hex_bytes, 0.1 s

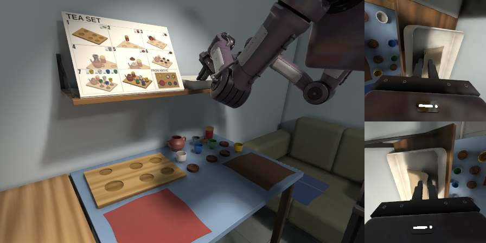R 247 102 1106, -38 79 48, 49 62 -62, 13. L 93 103 984, -38 79 48, -48 -62 62, 13. Base. Camera 502, 1 31 95, 100 -5 0

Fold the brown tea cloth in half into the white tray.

7FC7FB7AA800800800E117FE8087AB800800800E10800800800
